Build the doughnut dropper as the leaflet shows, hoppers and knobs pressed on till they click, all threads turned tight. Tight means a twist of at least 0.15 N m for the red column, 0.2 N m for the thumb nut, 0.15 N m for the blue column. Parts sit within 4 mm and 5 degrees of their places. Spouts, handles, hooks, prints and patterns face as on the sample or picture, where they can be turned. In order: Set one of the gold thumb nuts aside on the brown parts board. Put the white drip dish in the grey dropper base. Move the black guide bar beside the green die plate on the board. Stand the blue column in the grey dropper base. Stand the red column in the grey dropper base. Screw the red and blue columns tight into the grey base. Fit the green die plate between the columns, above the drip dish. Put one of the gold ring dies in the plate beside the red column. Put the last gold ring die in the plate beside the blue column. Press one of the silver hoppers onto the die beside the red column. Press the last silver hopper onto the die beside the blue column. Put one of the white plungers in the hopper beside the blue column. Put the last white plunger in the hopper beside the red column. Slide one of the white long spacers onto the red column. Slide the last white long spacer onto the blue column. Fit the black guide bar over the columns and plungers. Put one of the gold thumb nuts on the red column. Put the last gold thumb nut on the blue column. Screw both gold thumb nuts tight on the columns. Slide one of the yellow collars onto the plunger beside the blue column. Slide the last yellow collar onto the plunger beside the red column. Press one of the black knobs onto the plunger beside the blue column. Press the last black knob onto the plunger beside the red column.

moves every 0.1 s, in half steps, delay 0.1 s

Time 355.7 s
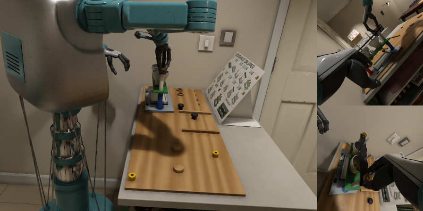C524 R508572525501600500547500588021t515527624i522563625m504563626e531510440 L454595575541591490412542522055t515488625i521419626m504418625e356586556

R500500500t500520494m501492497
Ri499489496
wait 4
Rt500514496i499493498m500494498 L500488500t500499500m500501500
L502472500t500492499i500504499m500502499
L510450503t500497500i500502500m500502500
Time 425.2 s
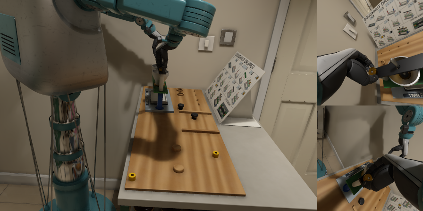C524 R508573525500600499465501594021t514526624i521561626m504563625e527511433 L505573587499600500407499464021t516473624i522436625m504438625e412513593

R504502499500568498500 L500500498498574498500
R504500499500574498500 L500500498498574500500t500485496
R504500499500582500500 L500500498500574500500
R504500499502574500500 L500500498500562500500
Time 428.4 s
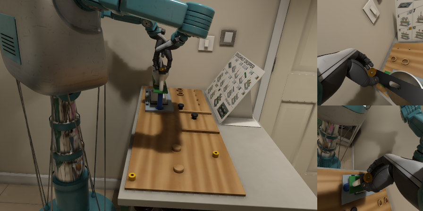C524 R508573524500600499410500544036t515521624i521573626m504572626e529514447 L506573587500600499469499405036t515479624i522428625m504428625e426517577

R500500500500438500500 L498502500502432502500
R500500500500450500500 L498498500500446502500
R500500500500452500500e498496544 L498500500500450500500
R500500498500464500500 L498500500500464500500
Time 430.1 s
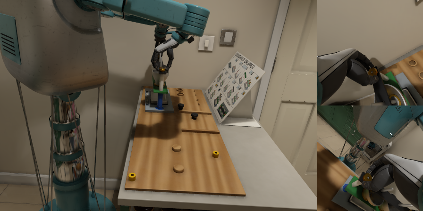C524 R508573524500600500400500496026t515525625i521566626m504566626e528514460 L505573587500600499520499402027t516475624i521433625m504433625e438513555

Rt500501500i500498500m500499500 Li500503500m500505500
Rt500507498i500495498m501499498 Li500500499m500506500
Rt501515496i500492497m501498498 Lm500503500
Rt501518495i500489496m501495498 Lt500493499i500505499m500501499
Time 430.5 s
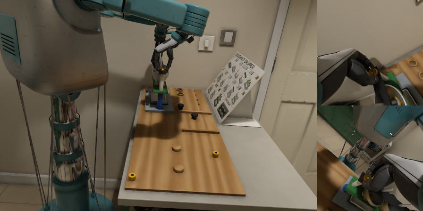C524 R508573524500600500400500496024t515526624i521564626m504564625e528514460 L505573587500600500520500402025t516476624i521435625m504438626e438513555

Rt501516496 Lt500487497i500509498m500502498
R500500500500512500500 L502500498500512500500t500491498i500506499m500502498
R500500500500530500500 L502500498502530500500t500491498i500506498m500503498
R500500500500542500500m500495498 L500500500502542500500t501491498i500508498m500504498
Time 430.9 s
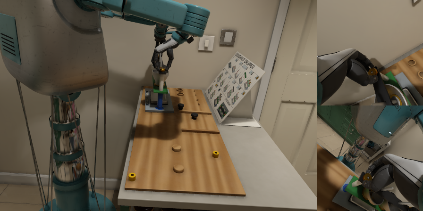C524 R508573524500600500400500503022t515527624i522564625m504564625e529514459 L505573587500600500514500401022t515474624i521436625m504437625e437514558

R500500500500548500500 L500500500500548500500t502488497i499510497m501505498
R500500500500560500500 L500500500500568500500
R500500500500574498500e501488436 L500500498498590500500t501487497e435498592
R500500500500580498500t504516496 L500500498498600500500t501486497m500504499
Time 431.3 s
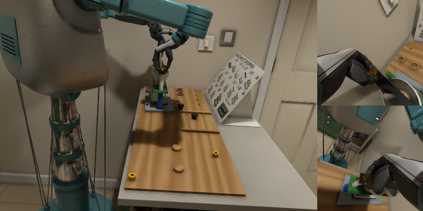C524 R508573524500600499409501542022t514527624i522564625m504564625e529514450 L505573587500600501470501405022t516474624i521437625m504438625e428517575

R500500500502580500500 L500500498500600500500t501485496i500511497
R502500500502578500500 L499500496500600500500
R502500500500572500500 L498500498498600502500t500485496e454490542
R500500500500566500500 L498500498498592502500m500505498
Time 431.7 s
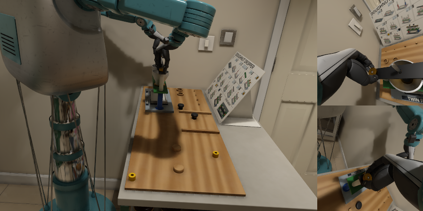C524 R508573525501600499453501588022t515528624i522564625m504564625e528511435 L505573587500600501409500458021t516473624i521436626m504438625e412515592

R500500500502558500500 L500500498498580500500
R500500500502536500500 L500498498498552498500
R500500500500514500500
R500500500500504500500
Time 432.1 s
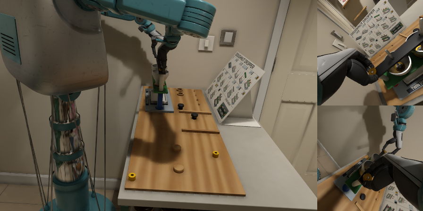C524 R508573525500600500478500598021t514528624i522564625m504563625e527511432 L505573587501600501400501496021t517473624i521436626m504438625e410515594

Rt506515496i498489497
Li499513496
Rt505512497i499491498m500496499 Lt499489498i500511497m501504499
Rt501505499i500496499m500499500 Lt500496499i500504499m500501499
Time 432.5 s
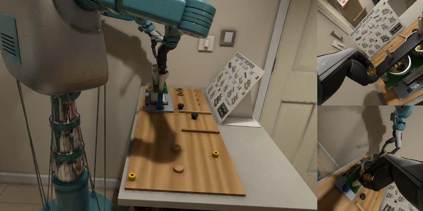C524 R508573525500600500479500598022t514527624i521564626m504563625e527511432 L505573587501600500400501496021t517473624i521436626m504438625e409515594

R500500500500498500500t499500500i501500500m500501500 L500500498500498502500t500501500i500499500m500499500
R500500500500492500500t499499500i500501500 L500500498500492502500i500498500
R500500498498484500500t500499500i500502500m500502500 L500500498500484500500t500501500i500498500m500498500
R500502498498460500500t500498500i500502500m500503500 L500500500500462500500t500502500i500498500m500498500
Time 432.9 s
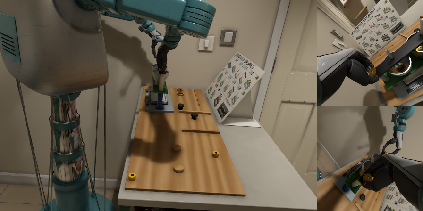C524 R508573525501600500473500596025t514525624i522566626m504565625e527511432 L505573586500600500400500490025t517475624i521433626m503436625e410515594

R500502498498436500500t500495500i500506500m500507500 L500500500500440500500t500505500i500494500m500494500e511494493
R500500498500416500500t501496500i500506499m500508500 L502500500500426500500t499506500m500491500
R500500498500402502500i499506499m500506500e510506562 L502500500500416500500t499503500m500493500
R498500500500394502500i499502499m500502500 L502500502500410500500t499500500
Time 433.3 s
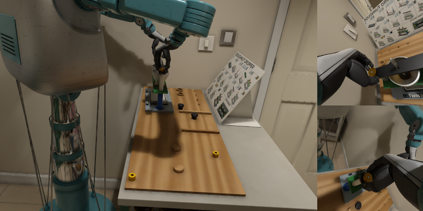C524 R508573524501600499431501573035t514522624i522571625m504572625e528512437 L505573586500600500414500449036t516479624i521428626m503429625e412515592

R500498502500388500500t501500500i499500500 L501500504500406500500m501500500
R500498500500386500500m500499500 L500500502500404500500e564500432
R502500500500386500500 L500500500502404500500
R502500498498396500500e488496591 L500498500502416500500
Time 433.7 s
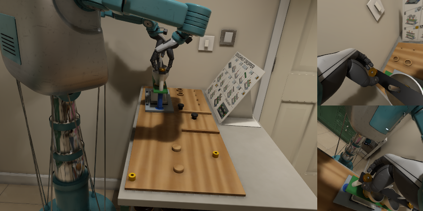C524 R508573524500600501401500489036t515522624i521572625m504572625e528514461 L506573587500600500475500403036t515479624i521428626m504428625e427516576

R502500500498416500500 L498502498500436500500
R500500500498432500500 L498502500500450500500
R500500500500440498500 L498500500500456500500
R502500500500460498500 L498500498500472500500
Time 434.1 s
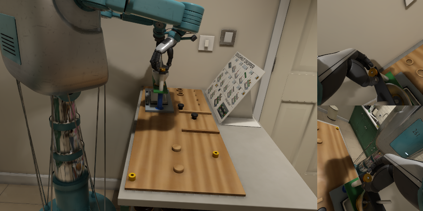C524 R508573524500600500421500438036t515522624i521572625m504572625e526513474 L505573587500600500516500401036t515479624i521428626m504428625e437514559

hold
R500500500 L500500502
hold
hold
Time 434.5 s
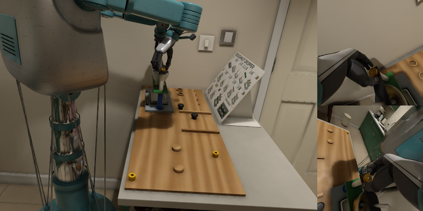C524 R509573524500600500426500433036t515522624i521572625m504572625e525513475 L505573587500600500521500402036t515479624i521428626m504428625e438514556

hold
Rt500505500i500496500m500495500 Lt500495500i500507500m500505500
hold
Ri500496500m500495500 Li500507500m500505500
Rt500499500i500496500m500495500 Lt500501500i500507500m500505500
Rt500499500i500496500m500495500 Li500507500m500505500
